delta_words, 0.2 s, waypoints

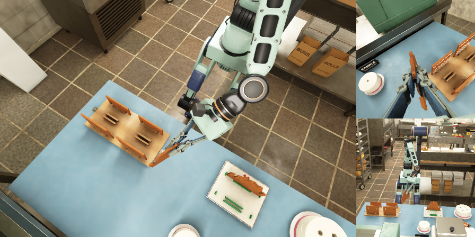R 14 551 133, -65 67 -37, -53 -4 85, 6. Base. Camera 819, 5 92 39, 100 -5 0

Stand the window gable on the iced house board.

R right 21 down 1 near 16 ccw 9 tipright 1 close 6 B500500500
